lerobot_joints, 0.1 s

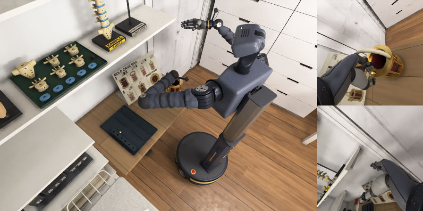R joints 48 43 -25 102 -89 43 -111, 600 -122 1340, 1 100 -4, 100 -1 -9, 96, tips 15 -12 123, 21 106 124, 4 106 125, -13 107 122, -28 104 102. L joints 63 46 -88 119 36 -59 37, 477 101 983, 11 13 -99, -72 69 1, 25, tips 15 -27 124, 24 -67 125, 6 -67 125, -10 -40 66, -21 -39 59. Torso joints 827. Base. Camera -257 742 2058, 47 -33 -82, -57 -82 0
{"right_j1.pos": 47.7, "right_j2.pos": 42.9, "right_j3.pos": -25.2, "right_j4.pos": 102.2, "right_j5.pos": -88.6, "right_j6.pos": 43.4, "right_j7.pos": -111.0, "right_grip.pos": 100, "right_thumb_x.pos": 14.9, "right_thumb_y.pos": -12.1, "right_thumb_z.pos": 123.1, "right_index_x.pos": 21.1, "right_index_y.pos": 105.7, "right_index_z.pos": 124.2, "right_middle_x.pos": 3.9, "right_middle_y.pos": 106.3, "right_middle_z.pos": 125.3, "right_ring_x.pos": -12.5, "right_ring_y.pos": 106.7, "right_ring_z.pos": 121.6, "right_little_x.pos": -28.1, "right_little_y.pos": 104.4, "right_little_z.pos": 102.2, "left_j1.pos": 63.3, "left_j2.pos": 46.1, "left_j3.pos": -87.8, "left_j4.pos": 119.2, "left_j5.pos": 36.3, "left_j6.pos": -58.6, "left_j7.pos": 36.7, "left_grip.pos": 26, "left_thumb_x.pos": 14.8, "left_thumb_y.pos": -26.7, "left_thumb_z.pos": 124.0, "left_index_x.pos": 24.0, "left_index_y.pos": -66.9, "left_index_z.pos": 125.4, "left_middle_x.pos": 6.2, "left_middle_y.pos": -67.1, "left_middle_z.pos": 125.2, "left_ring_x.pos": -9.6, "left_ring_y.pos": -40.2, "left_ring_z.pos": 65.6, "left_little_x.pos": -21.0, "left_little_y.pos": -38.6, "left_little_z.pos": 59.5, "t1.pos": 826.6, "forward.pos": 0.0, "left.pos": 0.0, "turn_left.pos": 0.0}

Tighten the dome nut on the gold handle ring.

{"right_j1.pos": 47.7, "right_j2.pos": 42.9, "right_j3.pos": -25.2, "right_j4.pos": 102.1, "right_j5.pos": -88.6, "right_j6.pos": 43.3, "right_j7.pos": -111.1, "right_grip.pos": 100, "right_thumb_x.pos": 14.9, "right_thumb_y.pos": -12.0, "right_thumb_z.pos": 123.1, "right_index_x.pos": 21.1, "right_index_y.pos": 105.6, "right_index_z.pos": 124.3, "right_middle_x.pos": 3.9, "right_middle_y.pos": 106.3, "right_middle_z.pos": 125.3, "right_ring_x.pos": -12.6, "right_ring_y.pos": 106.7, "right_ring_z.pos": 121.6, "right_little_x.pos": -28.1, "right_little_y.pos": 104.3, "right_little_z.pos": 102.2, "left_j1.pos": 58.3, "left_j2.pos": 38.2, "left_j3.pos": -83.5, "left_j4.pos": 119.6, "left_j5.pos": 24.9, "left_j6.pos": -81.5, "left_j7.pos": 61.5, "left_grip.pos": 26, "left_thumb_x.pos": 14.9, "left_thumb_y.pos": -26.8, "left_thumb_z.pos": 124.0, "left_index_x.pos": 24.0, "left_index_y.pos": -66.3, "left_index_z.pos": 125.4, "left_middle_x.pos": 6.1, "left_middle_y.pos": -66.5, "left_middle_z.pos": 125.1, "left_ring_x.pos": -9.6, "left_ring_y.pos": -40.2, "left_ring_z.pos": 65.3, "left_little_x.pos": -20.7, "left_little_y.pos": -38.6, "left_little_z.pos": 59.5, "t1.pos": 826.7, "forward.pos": 0.0, "left.pos": 0.0, "turn_left.pos": 0.0}
